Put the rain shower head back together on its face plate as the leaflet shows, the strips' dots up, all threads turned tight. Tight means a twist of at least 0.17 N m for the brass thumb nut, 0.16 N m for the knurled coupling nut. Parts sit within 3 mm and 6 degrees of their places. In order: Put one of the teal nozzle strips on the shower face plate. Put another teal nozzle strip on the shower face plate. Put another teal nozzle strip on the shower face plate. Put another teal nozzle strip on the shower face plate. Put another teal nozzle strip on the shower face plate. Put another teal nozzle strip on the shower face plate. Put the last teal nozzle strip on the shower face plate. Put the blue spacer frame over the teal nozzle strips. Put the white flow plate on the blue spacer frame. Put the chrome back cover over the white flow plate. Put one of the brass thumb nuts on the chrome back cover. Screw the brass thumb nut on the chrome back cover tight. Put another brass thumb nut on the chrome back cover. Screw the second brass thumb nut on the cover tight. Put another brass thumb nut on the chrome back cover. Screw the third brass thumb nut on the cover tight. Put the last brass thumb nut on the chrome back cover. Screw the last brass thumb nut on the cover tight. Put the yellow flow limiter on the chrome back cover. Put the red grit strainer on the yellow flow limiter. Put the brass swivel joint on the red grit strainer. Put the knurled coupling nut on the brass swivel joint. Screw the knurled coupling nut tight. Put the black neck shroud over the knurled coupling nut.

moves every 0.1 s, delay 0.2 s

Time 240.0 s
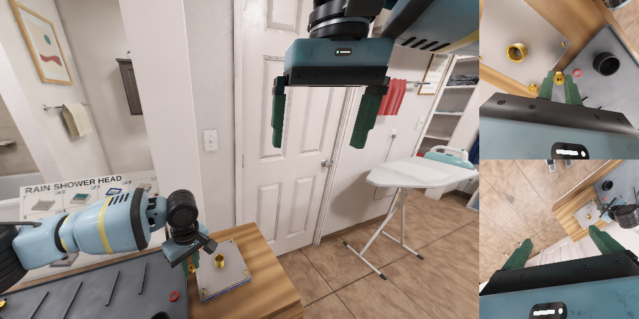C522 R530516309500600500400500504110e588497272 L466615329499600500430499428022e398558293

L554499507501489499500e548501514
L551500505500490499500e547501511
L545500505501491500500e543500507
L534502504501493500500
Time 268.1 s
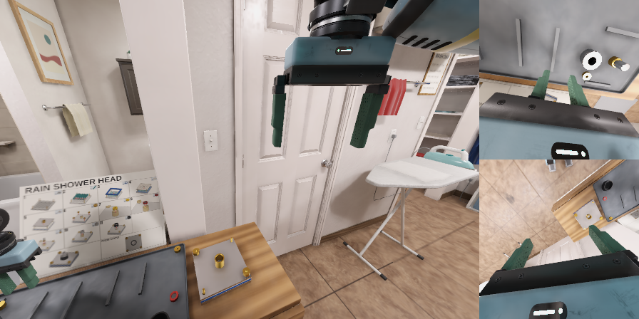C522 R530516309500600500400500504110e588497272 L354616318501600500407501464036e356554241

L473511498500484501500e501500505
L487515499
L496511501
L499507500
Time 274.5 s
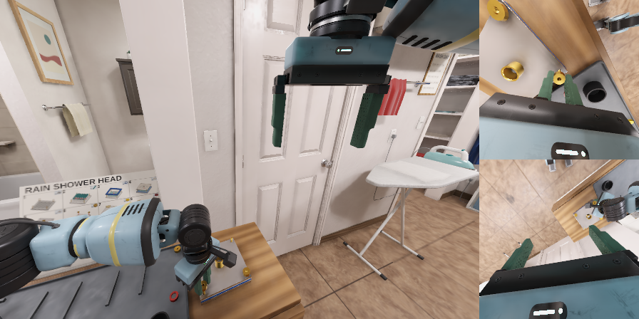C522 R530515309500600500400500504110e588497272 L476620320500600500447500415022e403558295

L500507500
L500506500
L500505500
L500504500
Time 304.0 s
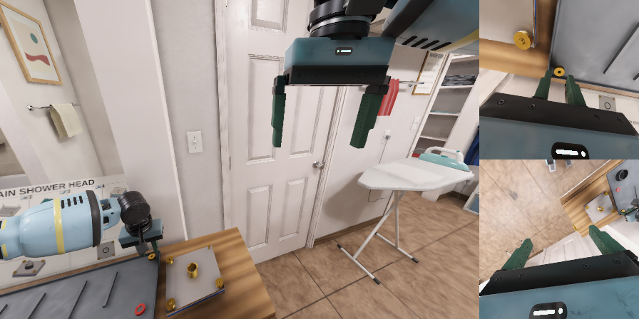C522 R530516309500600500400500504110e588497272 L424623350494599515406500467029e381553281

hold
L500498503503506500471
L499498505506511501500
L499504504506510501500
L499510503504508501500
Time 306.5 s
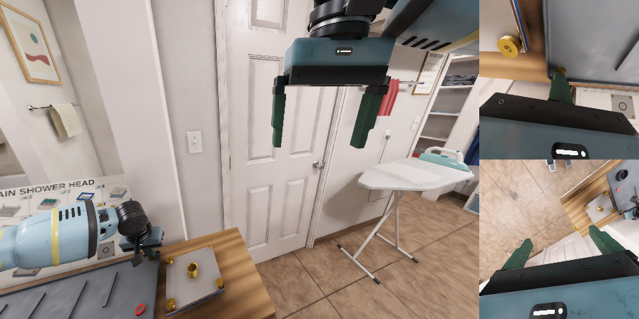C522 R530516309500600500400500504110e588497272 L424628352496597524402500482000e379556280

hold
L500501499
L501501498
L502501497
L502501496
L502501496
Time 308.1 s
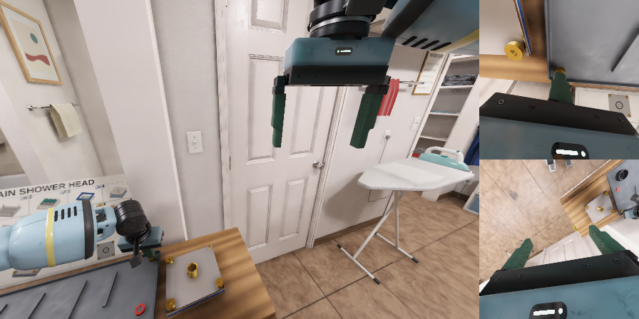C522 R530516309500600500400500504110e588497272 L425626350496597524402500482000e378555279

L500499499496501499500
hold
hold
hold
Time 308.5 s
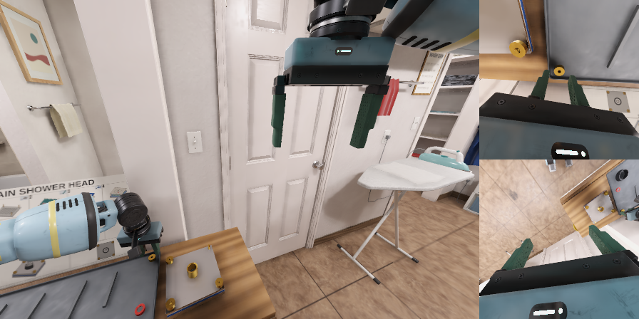C522 R530516309500600500400500504110e588497272 L424623349497599516401500484037e380554280

L499499503503499501463
L498499505506498501500
L497504504506498501500
L498510503504499500500
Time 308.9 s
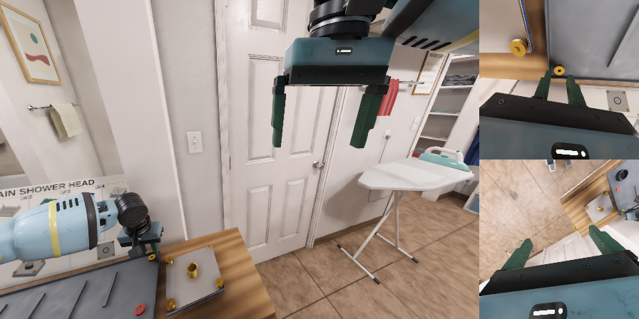C522 R530516309500600500400500504110e588497272 L424623350496598518401499483023e380554280

L499511502502500500500
L499507501
L500504500
hold
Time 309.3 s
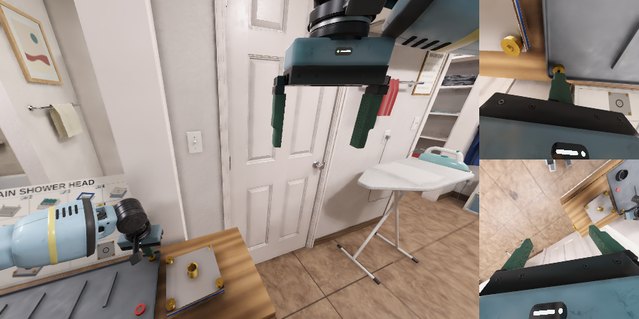C522 R530516309500600500400500504110e588497272 L423626351496597523402500482000e379555279

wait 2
L500501500
L500503500
L500505500
L500505500501500500500
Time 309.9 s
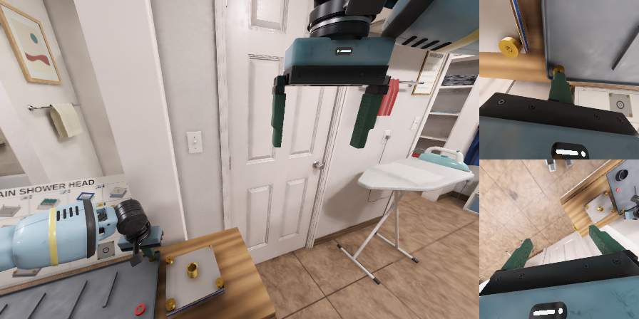C522 R530516309500600500400500504110e588497272 L423627351496597523402500482000e379556279

L500500500500500500500
hold
hold
hold
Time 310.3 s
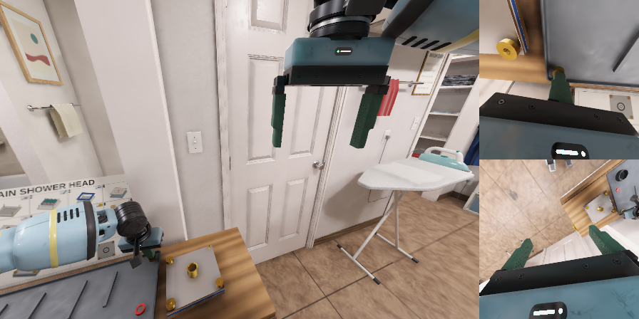C522 R530516309500600500400500504110e588497273 L423628351496597524402500482000e379557279

hold
hold
hold
L500501500
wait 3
L499501499
L498501497
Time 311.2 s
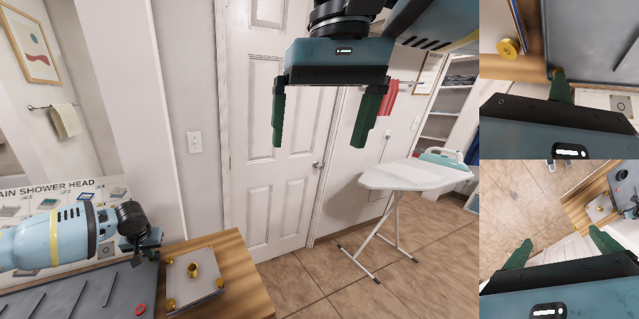C522 R530516309500600500400500504110e588497272 L423628351496597523402500482000e379556279

L497501496
L497501496
hold
hold
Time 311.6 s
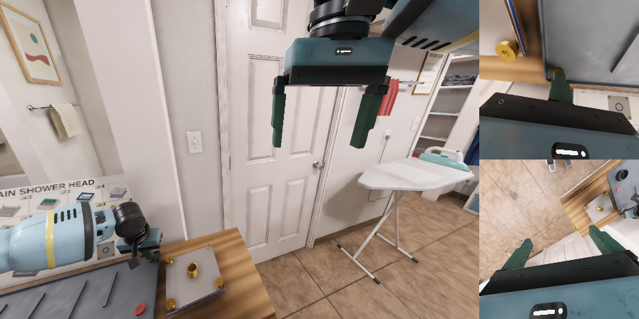C522 R530516309500600500400500504110e588497272 L423628350496597523402500482000e378556278

L499501500
hold
hold
hold
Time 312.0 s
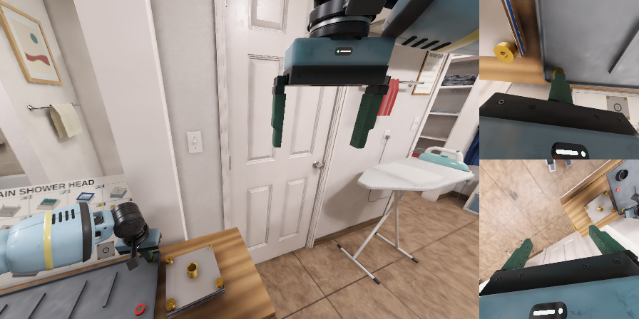C522 R530516309500600500400500504110e588497272 L422628350496597523402500482000e378556278

L500492500500498500529
L501484499499496500500
L502485499497493499500
L503494498494490498500
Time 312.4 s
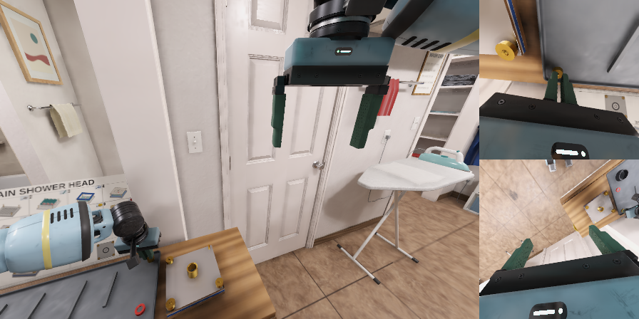C522 R530516309500600500400500504110e588497272 L422626349495597523402500480015e378556278

L502498499495491499500
L501499500497494500500
hold
hold
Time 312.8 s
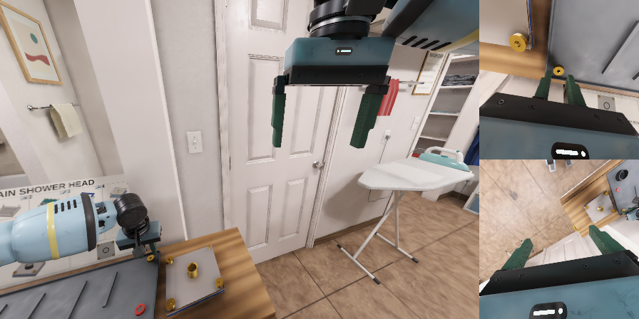C522 R530516309500600500400500504110e588497272 L423623349494599516405500468029e379555279

hold
L499501503503506500471
L499502506506511501500
L499506506505510501500
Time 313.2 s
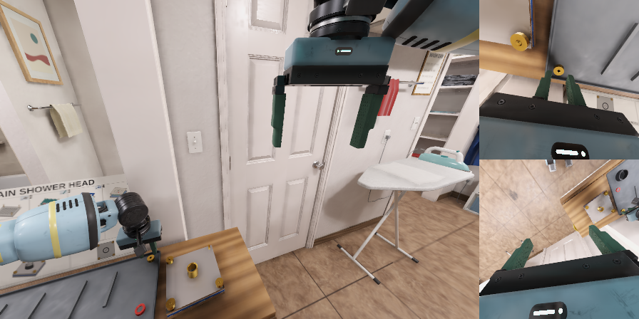C522 R530516309500600500400500504110e588497272 L423623349494599516405500468029e380555280

L500509504504508501500
L500509502
L500506501
L500503501
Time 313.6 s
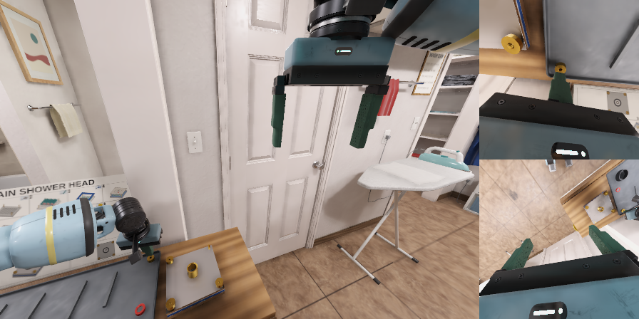C522 R530516309500600500400500504110e588497272 L423626351496597524402500481000e378556279

L500501500
hold
hold
L500501500
L500503500
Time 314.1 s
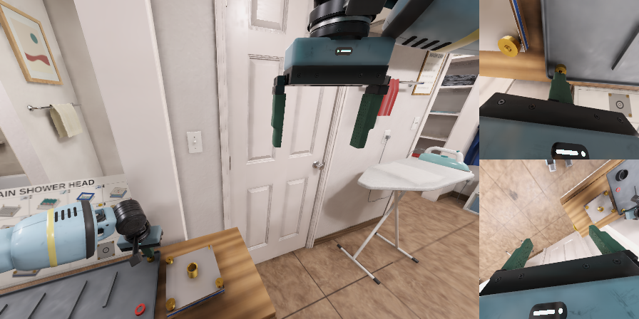C522 R530516309500600500400500504110e588497272 L423627351496597524402500481000e378557279

L500504500
L500504500
L500504500
L500504500
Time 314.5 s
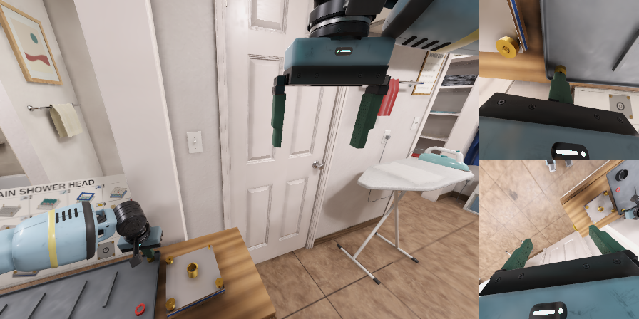C522 R530516309500600500400500504110e588497272 L423628351496597524402500481000e379557279

L500500500
hold
hold
hold
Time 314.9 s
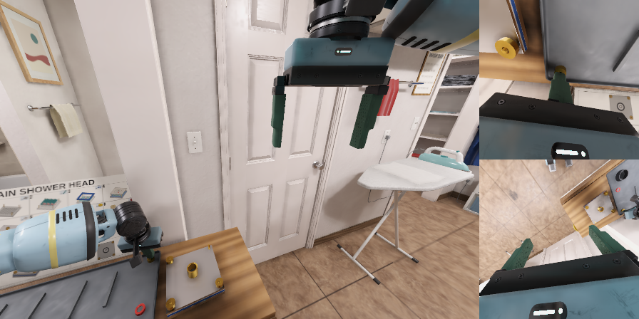C522 R530516309500600500400500504110e588497272 L423628351496597524402500481000e379558279

hold
hold
L500501500
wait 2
L499501499
L499501498
L498501497
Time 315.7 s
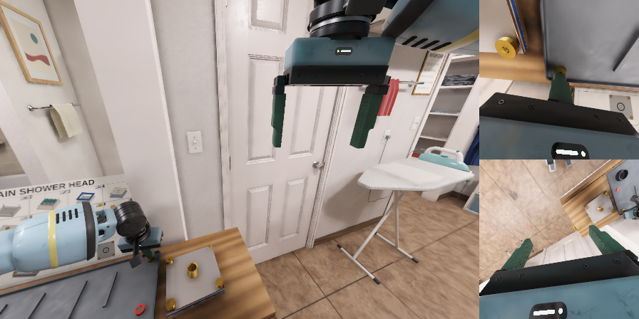C522 R530516309500600500400500504110e588497272 L423628351496597524402500481000e379558279

L497501496
L497501496
hold
hold
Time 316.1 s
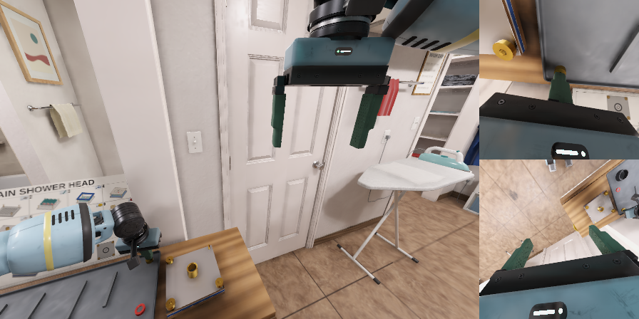C522 R530516309500600500400500504110e588497272 L422628350496597524402500481000e378558278

hold
L500492499499499500532
L500484498498497500500
L501485497496493499500
L501493496494490499500
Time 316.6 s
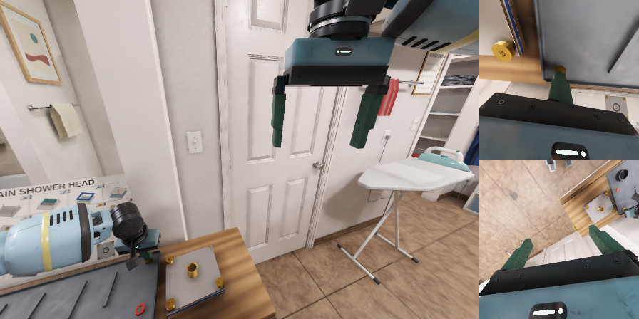C522 R530516309500600500400500504110e588497272 L422628349496597524402500481000e377557277

L501498497495491499500
L501499499497494499500
hold
hold
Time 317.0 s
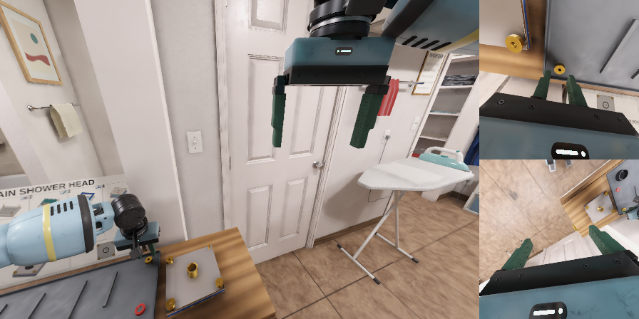C522 R530516309500600500400500504110e588497272 L422623348495599516405500469032e378556279

hold
L499507500
L499514500
L500515500
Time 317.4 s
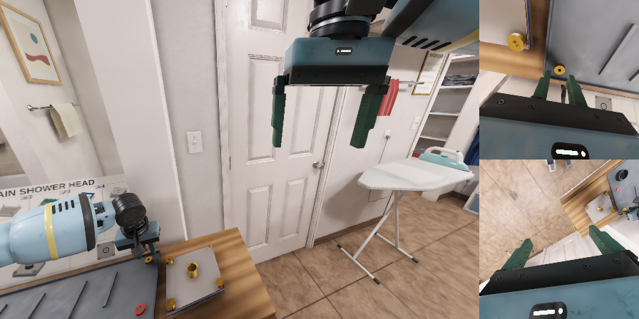C522 R530516309500600500400500504110e588497272 L422623348495599515406500467032e379556279

L500511500
L500510500
L500509500
L500506500
